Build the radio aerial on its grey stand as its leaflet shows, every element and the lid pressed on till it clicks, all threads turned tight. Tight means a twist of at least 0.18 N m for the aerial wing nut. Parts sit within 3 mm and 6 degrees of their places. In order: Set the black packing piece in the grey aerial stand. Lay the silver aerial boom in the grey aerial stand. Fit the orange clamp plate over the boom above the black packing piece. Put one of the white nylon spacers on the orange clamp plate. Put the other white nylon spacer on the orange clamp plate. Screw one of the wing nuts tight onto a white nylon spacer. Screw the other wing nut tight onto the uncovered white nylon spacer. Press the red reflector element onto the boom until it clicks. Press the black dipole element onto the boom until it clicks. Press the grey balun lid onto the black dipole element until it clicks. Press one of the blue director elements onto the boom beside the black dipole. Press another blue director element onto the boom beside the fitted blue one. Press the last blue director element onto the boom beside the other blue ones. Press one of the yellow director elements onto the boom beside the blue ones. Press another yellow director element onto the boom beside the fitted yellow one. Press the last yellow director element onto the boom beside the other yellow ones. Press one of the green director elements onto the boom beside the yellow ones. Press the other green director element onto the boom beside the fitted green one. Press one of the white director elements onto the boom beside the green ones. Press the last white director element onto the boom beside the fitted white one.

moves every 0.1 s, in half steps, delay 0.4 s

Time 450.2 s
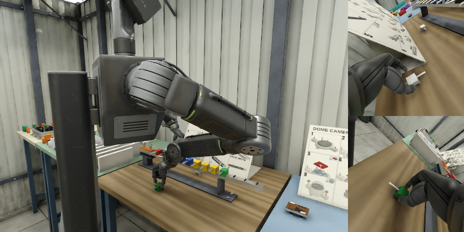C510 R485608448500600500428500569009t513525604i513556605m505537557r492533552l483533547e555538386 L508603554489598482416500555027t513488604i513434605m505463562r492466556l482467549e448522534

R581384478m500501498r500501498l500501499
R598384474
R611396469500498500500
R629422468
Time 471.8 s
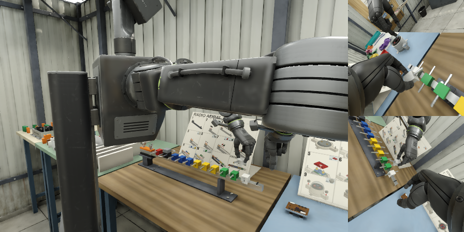C510 R571561392500600500525500597020t512517605i512562605m506536562r492534555l482533549e536504303 L568575427500600500442499582011t512478604i513447605m506462553r492466548l482466543e514486489

L507520493e508512467
Le505512491
L498506502500498498500
L496500500
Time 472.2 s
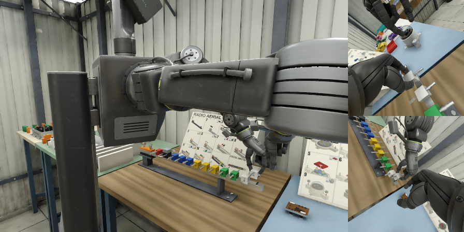C510 R571561391500600500525500597020t512517605i512562605m506536562r492534555l482533549e536504303 L573580417500600500425500567011t512478604i513447605m506462553r492466548l482466543e518480464

L496498498500500498500
hold
hold
hold
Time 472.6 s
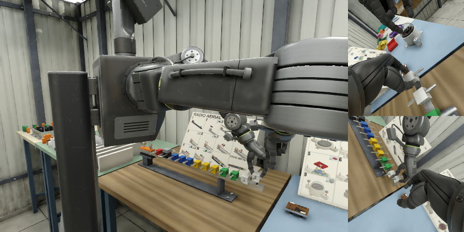C510 R571561392500600500525500597020t512517605i512562605m506536562r492534555l482533549e536504303 L574582417500600500424500565011t512478604i513447605m506462553r492466548l482466543e518481462

hold
hold
L498500502
hold
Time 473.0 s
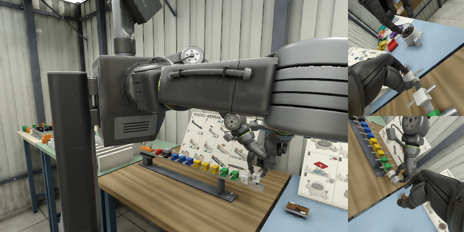C510 R571561392500600500525500597020t512517605i512562605m506536562r492534555l482533549e536504303 L574582416501600500425501566011t512478604i513447605m506462553r492466548l482466543e518481462

L498502502498498500500t503483495r500499499l500499500
L498500502
hold
L498498502500500500500
hold
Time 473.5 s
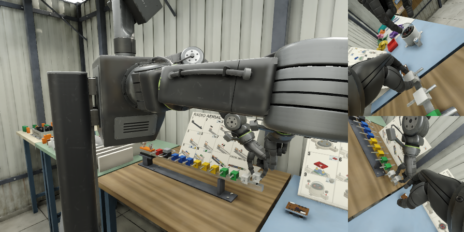C510 R571561392500600500525500597020t512517605i512562605m506536562r492534555l482533549e536504303 L574582417501600500424501566011t513478604i513447605m506462553r492465547l482466543e518482462

hold
L496482501502500502500
L496464501503500504500
L494448503505500505500e488464500
L494444503505500507500e486462498
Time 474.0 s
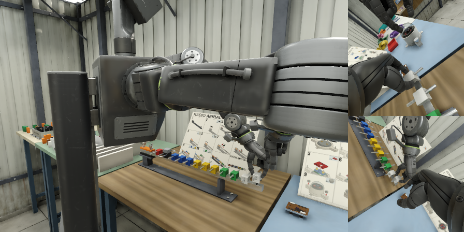C510 R571561392500600500525500597020t512517605i512562605m506536562r492534555l482533549e536504303 L574582417501600499424501565011t514478604i513447605m506462553r492465547l482465543e518482462

L494448501505500507500e486466498
L494456499
L496472501504500502500
hold
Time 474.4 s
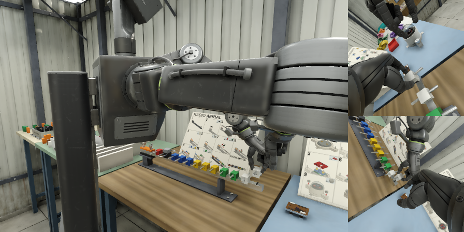C510 R571561392500600500525500597020t512517605i512562605m506536562r492534555l482533549e536504303 L574575417498600502424497565011t514478604i513447605m506462553r492465547l482465543e516476463

hold
hold
hold
Le504510513
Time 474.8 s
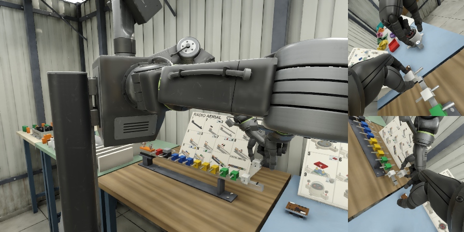C510 R571561392500600500525500597020t512517605i512562605m506536562r492534555l482533549e536504303 L573569417496600504424494565011t514478604i513447605m506462553r492465547l482465543e515472462

hold
Le506520533
Le507526539
Le508534551
L498498502500500500500e507542557
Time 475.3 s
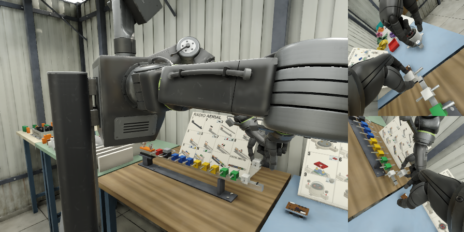C510 R571561392500600500525500597020t512517605i512562605m506536562r492534555l482533549e536504303 L573569417495600504424494565011t514478604i513447605m506462553r492465547l482465543e515473463

Le507558569
Le506578577
Le502596583
L498500502e499614574
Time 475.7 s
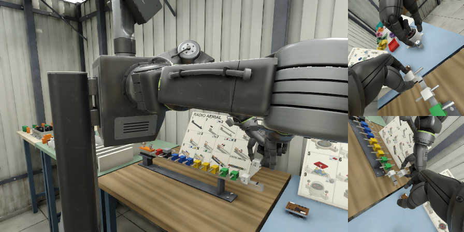C510 R571561392500600500525500597020t512517605i512562605m506536562r492534555l482533549e536504303 L573569417495600504424494565011t514478604i513447605m506462553r492465547l482465543e516477471

Le494622562
Re502500502 Le490624547
L498498504
Le495548511
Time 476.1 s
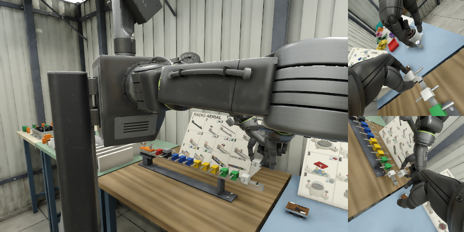C510 R571561392500600500525500597020t512517605i512562605m506536562r492534555l482533549e536504303 L573569417495600504424493565011t514478604i513447605m506462553r492465547l482465543e516492484

Lt501483495r500499500
hold
hold
hold
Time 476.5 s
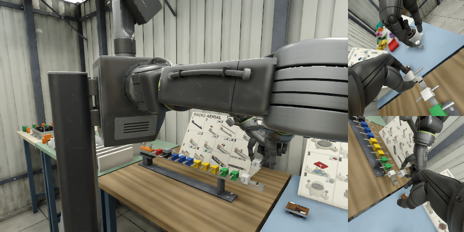C510 R571561392500600500525500597020t512517605i512562605m506536562r492534555l482533549e536504303 L574569417495600504424493565011t514478604i513447605m506462553r492465547l482465543e515507490

L498514500496500498500
L500532500497498494500
L502550500495496491500
L502556500495496491500
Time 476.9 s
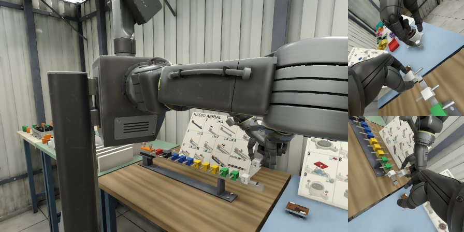C510 R571561392500600500525500597020t512517605i512562605m506536562r492534555l482533549e536504303 L574569417495600504424494565011t513478604i513447605m506462553r492464547l482465543e515508491

L500550500
L498538500
L496522500
hold
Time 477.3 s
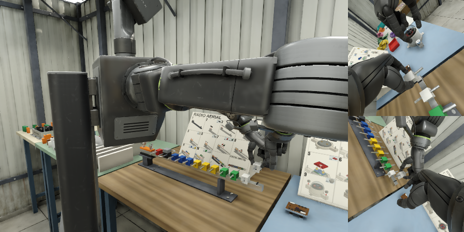C510 R571561392500600500525500597020t512517605i512562605m506536562r492534555l482533549e536504303 L574575417498600502423497564011t513478604i513447605m506462553r492464547l482465543e514513491

hold
L498498502
hold
hold
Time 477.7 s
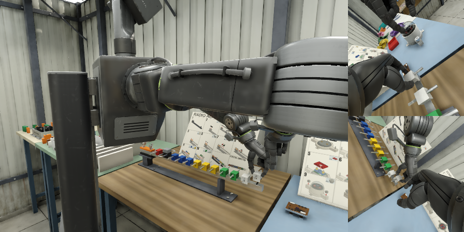C510 R571561392500600500525500597020t512517605i512562605m506536562r492534555l482533549e536504303 L575582417500600501423499564011t513478604i513447605m506462553r492464547l482465543e514517490

hold
L496506501500500498500
L498514502500502496500
L498520502
L498518500
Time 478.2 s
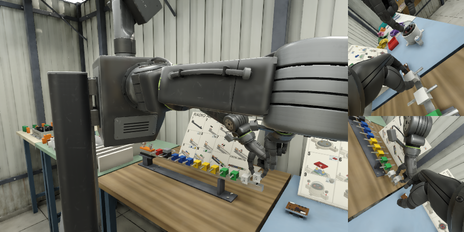C510 R571561392500600500525500597020t512517605i512562605m506536562r492534555l482533549e536504303 L575582417500600501423499563011t513478604i513447605m506462553r492464547l482465543e514517490

L496516500
L496512500
hold
hold
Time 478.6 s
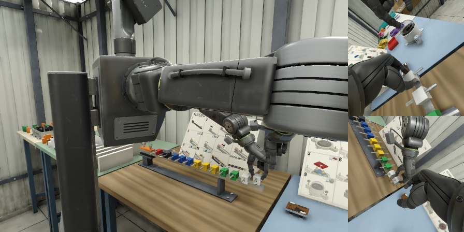C510 R571561392500600500525500597020t512517605i512562605m506536562r492534555l482533549e536504303 L575585417501600501423500564011t513478604i513447605m506462553r492464547l482465543e514519490

L498500502
hold
hold
L492500501t502472489i505527487
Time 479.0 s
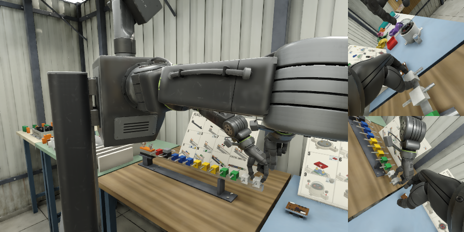C510 R571561392500600500525500597020t512517605i512562605m506536562r492534555l482533549e536504303 L575587417502600501423500564011t513478604i513447605m506462553r492464547l482465543e514520490

L488502502t505459477i509538474r500500501e500496502
L486508500t505457475i509540472
L486514500t507457474i510542470r499500500
L488520499t507459476
L492524499t508462477i511545469
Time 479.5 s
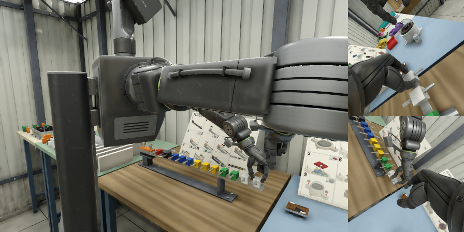C510 R571561392500600500525500597020t512517605i512562605m506536562r492534555l482533549e536504303 L574587417502600501423501564010t513477604i513447605m506462553r492464547l482465543e514520490

L494528497t507464479i511547468
L496530498t508463477i511546470
L496530498
L496526498
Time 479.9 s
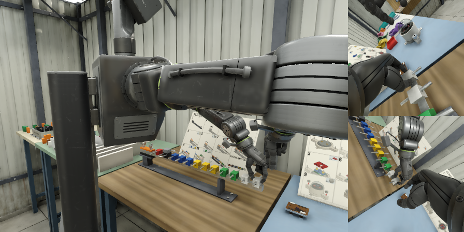C510 R571561392500600500525500597020t512517605i512562605m506536562r492534555l482533549e536504303 L573587417502600501423501564007t511472602i512442605m506462553r491464547l482465543e513520490

L496518498
L496508498
L496502498
L498496498
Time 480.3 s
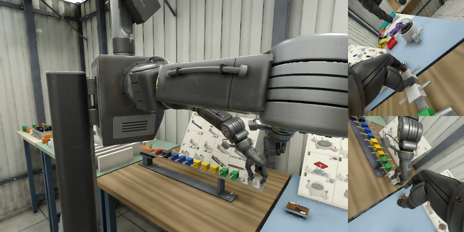C510 R571561392500600500525500597020t512517605i512562605m506536562r492534555l482533549e536504303 L573588417503600501423502564006t511471602i512442604m506462553r491464547l482465543e513521490

L498492500
L498492500
L498492500
hold
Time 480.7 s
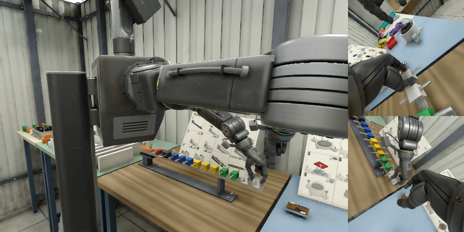C510 R571561392500600500525500597020t512517605i512562605m506536562r492534555l482533549e536504303 L573588417502600501423501564007t511471602i512442604m506462553r491464547l482465543e513520490

hold
L496494498
L495496495
L493496495
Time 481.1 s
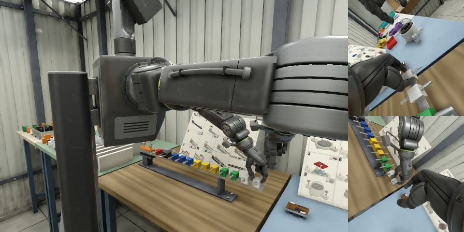C510 R571561392500600500525500597020t512517605i512562605m506536562r492534555l482533549e536504303 L573587417501600501423500564007t512472602i512442604m506462553r491464547l482465543e513520490

L491498493
hold
hold
hold
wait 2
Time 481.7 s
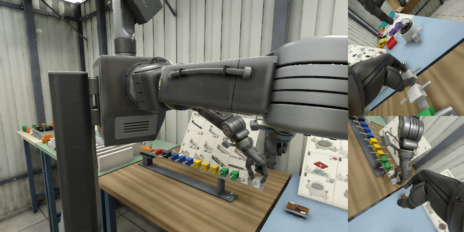C510 R572561392500600500525500597020t512517605i512562605m506536562r492534555l482533549e536504303 L573587417502600501423501564007t511471602i512442604m506462553r491464547l482465543e513520490

L491498493500500500500
L489498491
hold
hold
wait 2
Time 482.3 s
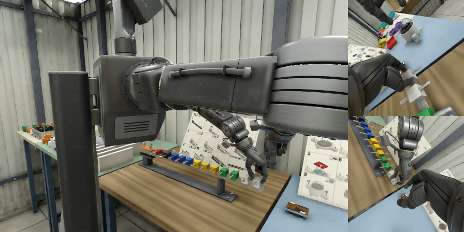C510 R572561392500600500525500597020t512517605i512562605m506536562r492534555l482533549e536504303 L573587417502600501423501563007t510471602i512441604m506462553r491464547l482465543e513520490

hold
L492498497498500500500
L496498500
L496494500500500500500
L496492500
hold
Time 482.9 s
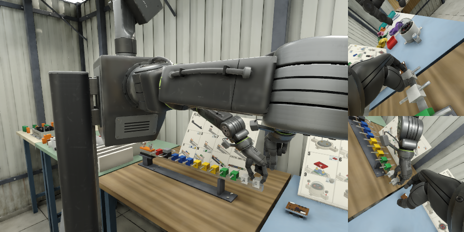C510 R572561392500600500525500597020t512517605i512562605m506536562r492534555l482533549e536504302 L573587417502600501422501563006t510471602i512441604m506462553r491464547l482465543e513520490

hold
hold
hold
L494488497
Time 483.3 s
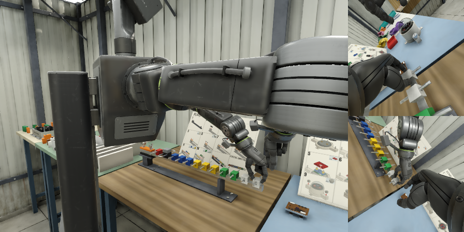C510 R571561392500600500525500597020t512517605i512562605m506536562r492534555l482533549e536504303 L573587417502600501422501563006t511471602i512441604m506462553r491464547l482465543e513520491

L494484497
L496480498
L496476498
hold
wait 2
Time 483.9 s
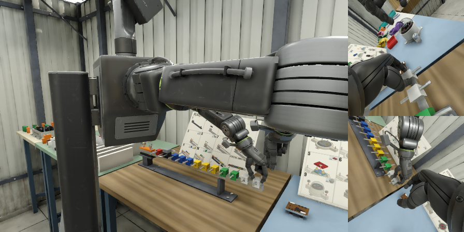C510 R572561392500600500525500597020t512517605i512562605m506536562r492534555l482533549e536504303 L573587417502600502422500563007t511471602i512441605m506462553r491464547l482465543e513520491

hold
hold
hold
L494492501t505466479i510546474
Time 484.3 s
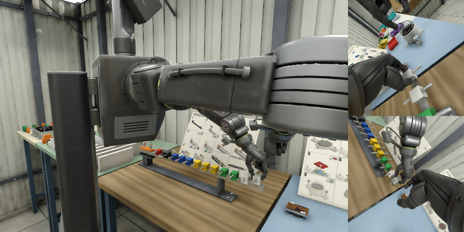C510 R571561392500600500525500597020t512517605i512562605m506536562r492534555l482533549e536504303 L573584417502600501423501563006t512471603i512441605m506462553r491464547l482465543e513519491

L494486501500500498500t504473486i508540481r500500499l500500499
L496482501t503477489i507536485e502486502
L498484502t503481491i506534487e502488500
Lt502482492i505530489e502492498
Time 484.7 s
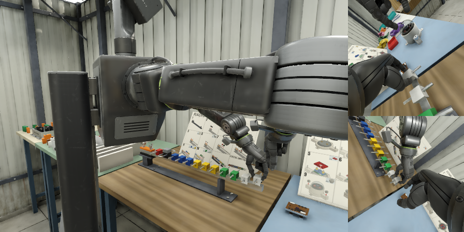C510 R571561392500600500525500597020t512517605i512562605m506536562r492534555l482533549e536504303 L573584417502600501422501563006t512471603i512441605m506462553r491464547l482465543e513519491

Lt502481493i504524491
Lt502481493i503521492
Lt503481494i500520493
Lt506482495i498519493
